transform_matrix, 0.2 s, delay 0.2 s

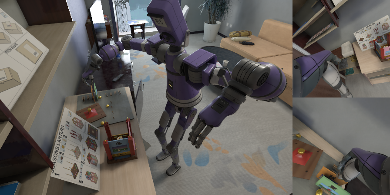R 502 -487 171, 0 1 -100, 97 -22 0, 8, tips 15 35 124, 23 59 126, 6 59 126, -10 40 66. L 300 500 463, 0 0 -100, -100 0 0, 96, tips 15 12 123, 21 -106 124, 4 -106 125, -13 -107 122. Base. Camera 626 695 893, -37 -68 -63, -86 51 -4
right matrix: 0.224 0.975 -0.003 0.502 0.974 -0.224 0.006 -0.487 0.005 -0.004 -1.000 0.171; gripper: 0.008; thumb: 0.015 0.035 0.124; index: 0.023 0.059 0.126; middle: 0.006 0.059 0.126; ring: -0.010 0.040 0.066
left matrix: -0.001 -1.000 0.003 0.300 -1.000 0.001 0.002 0.500 -0.002 -0.003 -1.000 0.463; gripper: 0.096; thumb: 0.015 0.012 0.123; index: 0.021 -0.106 0.124; middle: 0.004 -0.106 0.125; ring: -0.013 -0.107 0.122
base: 0.000 0.000 0.000

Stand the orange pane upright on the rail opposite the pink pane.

right matrix: 0.226 0.974 -0.003 0.502 0.974 -0.226 -0.001 -0.488 -0.002 -0.003 -1.000 0.160; index: 0.023 0.058 0.126
left matrix: -0.001 -1.000 0.002 0.300 -1.000 0.001 0.002 0.500 -0.002 -0.002 -1.000 0.463
